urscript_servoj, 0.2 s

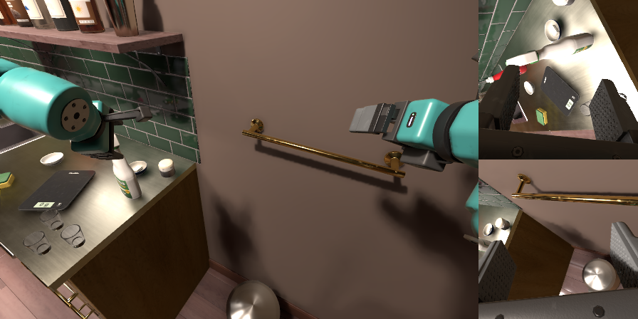R joints -34 -29 136 -67 36 -100, 362 -256 436, 88 10 -46, -6 -94 -32, 94. L joints -6 -5 109 141 -36 -64, 501 266 350, 70 6 -71, -71 -6 -70, 70. Camera 57 -4 607, 81 -3 -59, -4 -100 0
servoj([-0.5889, -0.5089, 2.3812, -1.1634, 0.6340, -1.7415]) # right
rq_move(0) # right
servoj([-0.0971, -0.0919, 1.9080, 2.4685, -0.6344, -1.1248]) # left
rq_move(65) # left

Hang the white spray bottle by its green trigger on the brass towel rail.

servoj([-0.6031, -0.5386, 2.3569, -1.1443, 0.7254, -1.7477]) # right
servoj([-0.0754, 0.0153, 1.7828, 2.4659, -0.7576, -1.4093]) # left
